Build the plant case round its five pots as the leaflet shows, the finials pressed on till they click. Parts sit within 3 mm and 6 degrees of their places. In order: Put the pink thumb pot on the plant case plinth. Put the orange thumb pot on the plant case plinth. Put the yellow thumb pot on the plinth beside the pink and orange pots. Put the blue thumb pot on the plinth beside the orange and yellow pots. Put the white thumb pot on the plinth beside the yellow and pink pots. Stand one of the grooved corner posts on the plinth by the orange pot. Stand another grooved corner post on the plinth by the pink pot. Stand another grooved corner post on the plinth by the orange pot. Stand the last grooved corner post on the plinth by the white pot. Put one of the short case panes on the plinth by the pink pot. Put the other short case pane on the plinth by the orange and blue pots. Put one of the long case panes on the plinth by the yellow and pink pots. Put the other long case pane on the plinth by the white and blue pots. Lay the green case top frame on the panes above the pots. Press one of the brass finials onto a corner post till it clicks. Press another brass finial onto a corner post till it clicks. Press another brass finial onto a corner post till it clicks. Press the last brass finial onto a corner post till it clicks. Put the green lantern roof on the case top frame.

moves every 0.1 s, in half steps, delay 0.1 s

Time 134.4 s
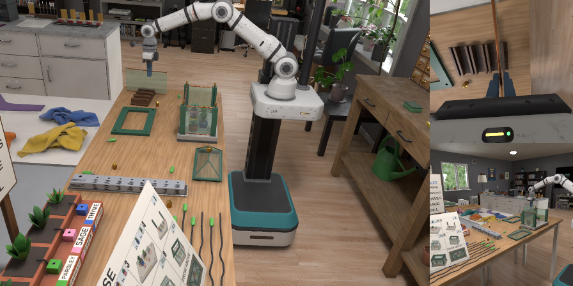C530 R426659686500600502506498600005e513569677

hold
R500498500
R500480500
R500456500
R500428500
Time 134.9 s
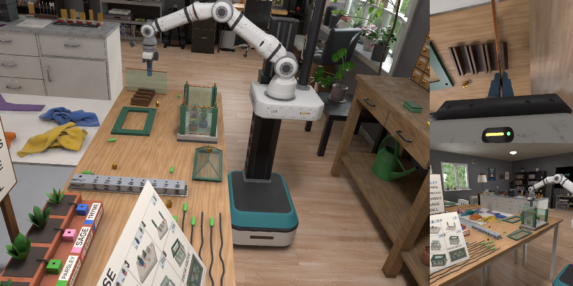C530 R426658686500600502506498600004e513569677

R502408499
R505400494500498500500
R516400485500492500500
R538416464500478500500
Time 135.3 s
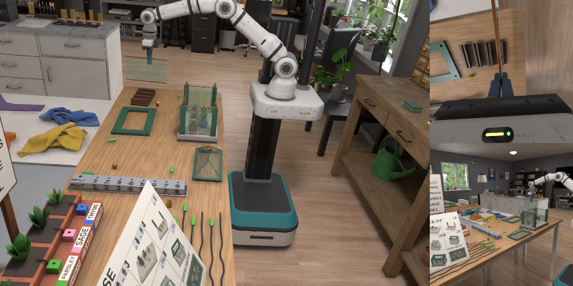C530 R426643686500600502506498600004e517563676

R561432441500464500500
R579442425499456498500
R584444419500452497500
R587446416500450497500
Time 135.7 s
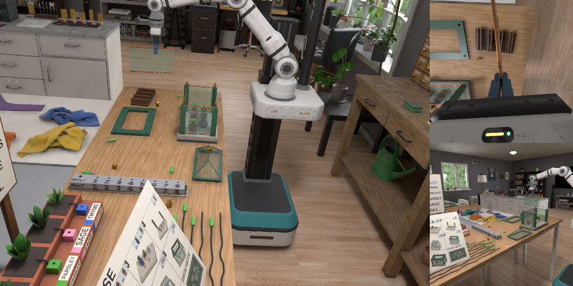C530 R435626677499600501487499599004e529550671

R587448416499450498500
R589452415499450498500
R590456414499450498500
R591462411499448498500
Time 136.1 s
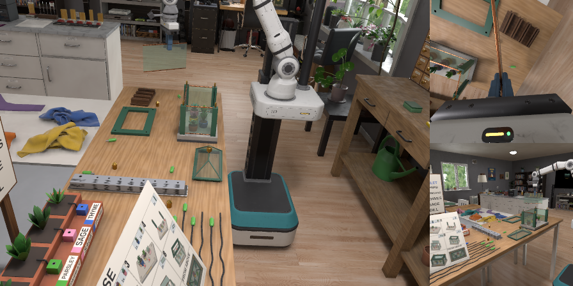C530 R456614657500600501448499586004e547537664

R592468410499448498500
R592476410499448498500
R592482410499448498500
R594488409499450498500
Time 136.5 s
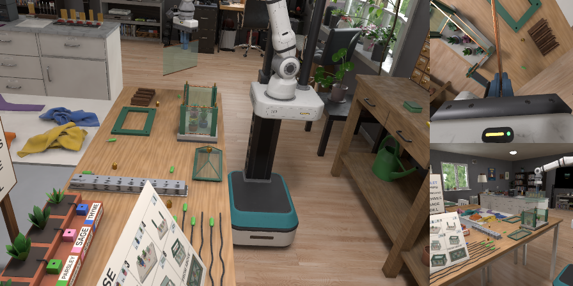C530 R476607638500600501420500560004e564530660

R595494407499450498500
R595498407499450498500
R594498409499450498500
R585504417499454498500
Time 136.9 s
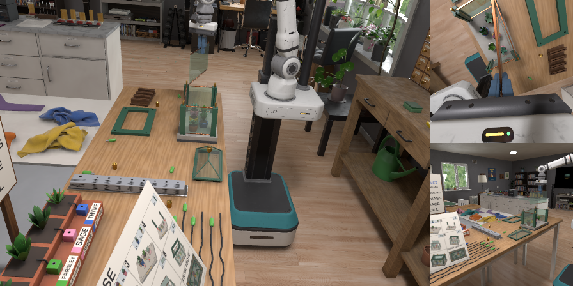C530 R496606619500600501404500527004e577527659

R571514431497462500500
R545528453497476500500
R523540475499488498500
R507534490
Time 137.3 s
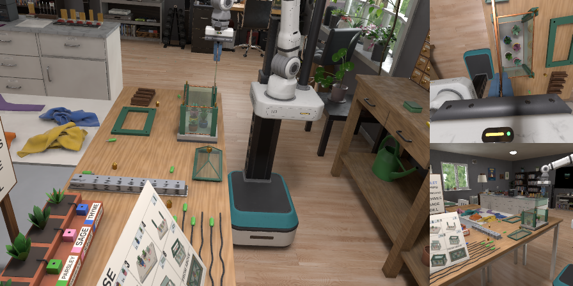C530 R511609605500600500400500500004e583526658

R500516497
hold
hold
hold
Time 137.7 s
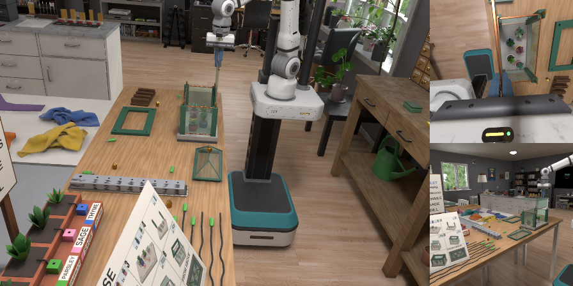C530 R512613604501600500400501498004e582526657

R500500503
R499502506
R499504506
R500508503
R500510500
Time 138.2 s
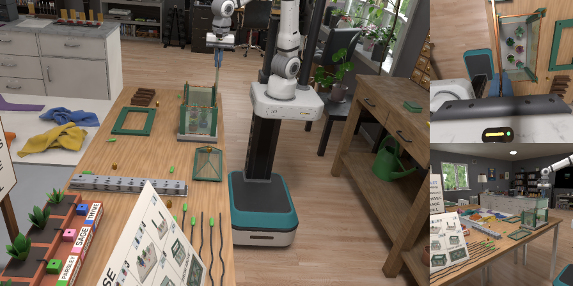C530 R511614605501600500400501498004e582526657

R500510500
R500508500
R501508502
R500508500
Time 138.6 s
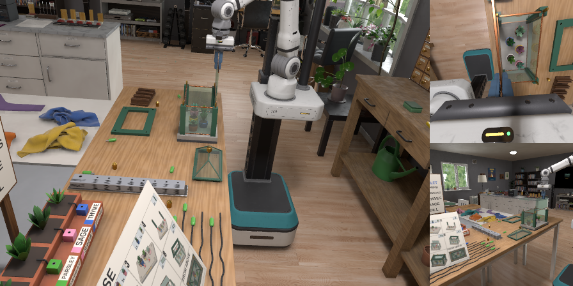C530 R511616605501600500400501498004e581526657

R500510500
R500510500
R500508500
R500508500
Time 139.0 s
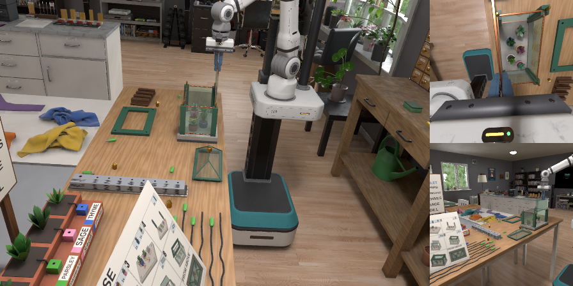C530 R511618605501600500400501498004e581526657

R500508500
R500508500
R500508500
R500508500
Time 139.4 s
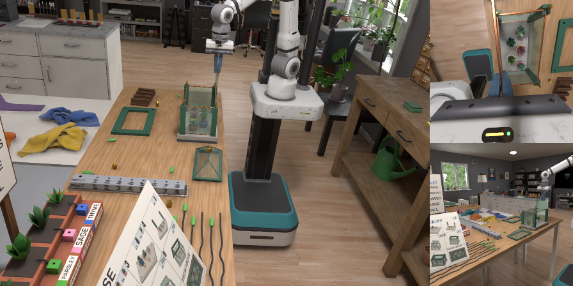C530 R511620605501600500400501498004e580526656

R500506500
R500506500
R501506502
R500504500
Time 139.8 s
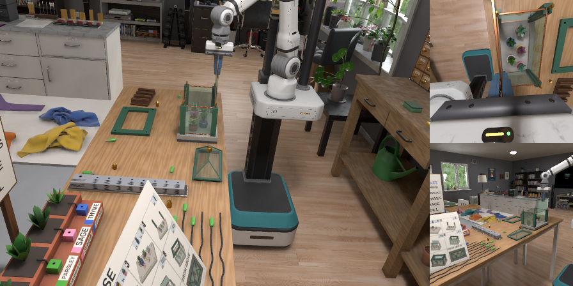C530 R511622605501600500400501498004e579526656

R500500500
hold
hold
R500522500
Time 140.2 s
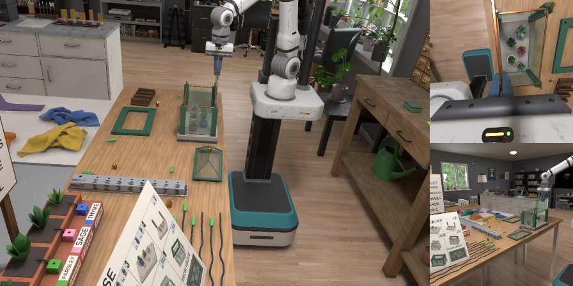C530 R511623605501600500400501498004e579526656

R500548500
R500568500
R500574500
R501578502
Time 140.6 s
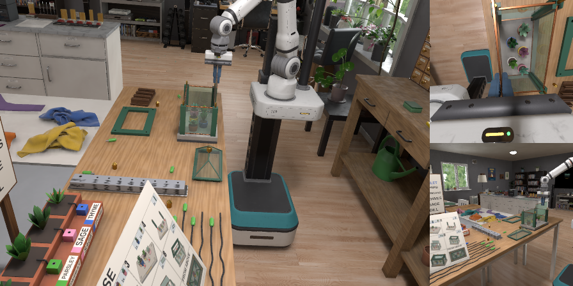C530 R511633605501600500400501498004e576527653

R500576500
R500568500
R500556500
R500538500
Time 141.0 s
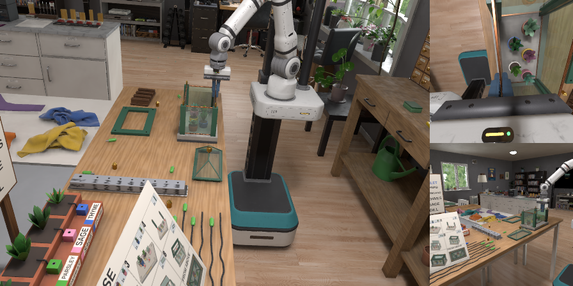C530 R511649605501600500400501498004e569530648

R501524502
R503510500
hold
R500502500
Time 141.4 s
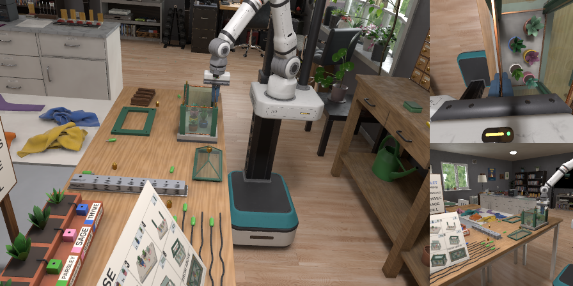C530 R511653605500600500400500498004e566531646

hold
R500500500500500500500
hold
hold
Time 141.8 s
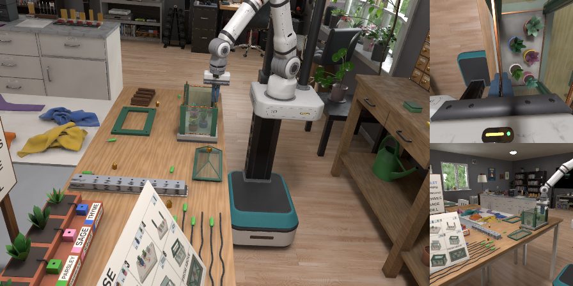C530 R511653605500600500400500498004e566531646

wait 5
R500500500500500500511
hold
hold
hold
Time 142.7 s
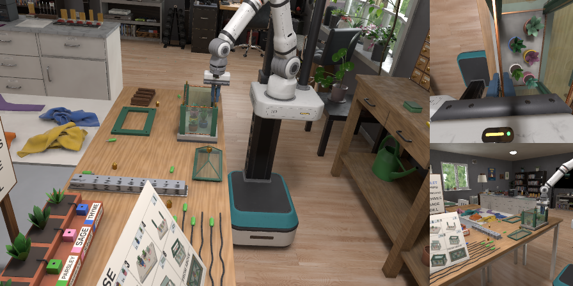C530 R511653605500600500400500498009e566531646

hold
R500486500
R500466500
R490446500
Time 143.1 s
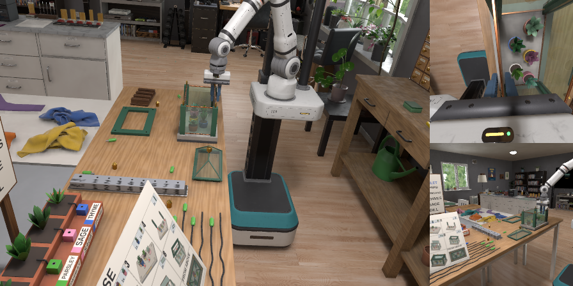C530 R511652605500600500400500498015e566531646

R477438503500500500531
R446450506
R415474507502498499500
R389494509
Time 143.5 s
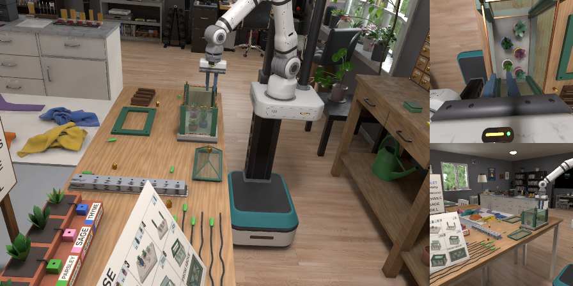C530 R504640606500600500400500498024e569530649

R379500509
R377500510
R377502510
R377512510500498503500
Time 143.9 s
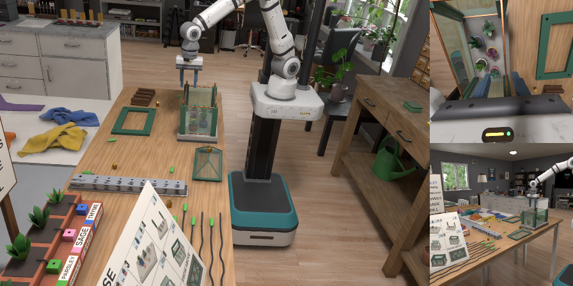C530 R478640608501600500400501497046e553537646

R380526511
R387542510
R393558508
R406568506
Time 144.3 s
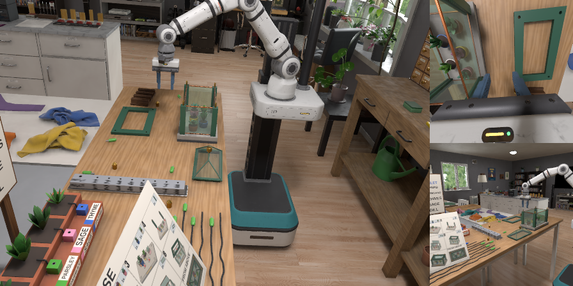C530 R456645610501600500400501496046e535549643

R425574504
R452568504
R476558501
R493538500
